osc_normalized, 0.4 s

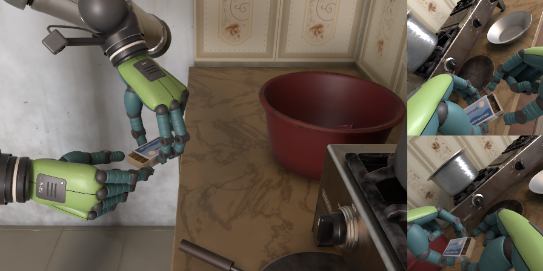R 499 117 209, 9 96 -26, 100 -10 1, 29, tips 15 17 125, 15 78 126, 6 44 75, -10 40 66, -21 39 60. L 506 166 215, 2 -2 -100, -100 9 -2, 35, tips 15 -20 124, 24 -69 126, 6 -70 125, -10 -42 56, -22 -42 51. Camera 865 -236 547, -48 72 -50, 83 56 0

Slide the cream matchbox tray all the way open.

[0.007, 0.043, -0.003, 0.000, 0.000, 0.000, 0.62, 0.001, 0.034, 0.000, 0.001, -0.055, 0.000, 0.000, 0.000, 0.000, 0.000, 0.000, 0.000, 0.000, 0.000, 0.000, 0.000, 0.000, 0.000, 0.000, 0.000, 0.000, 0.58, 0.000, 0.000, 0.000, 0.000, 0.000, 0.000, 0.000, 0.000, 0.000, 0.000, 0.000, 0.000, 0.000, 0.000, 0.000]
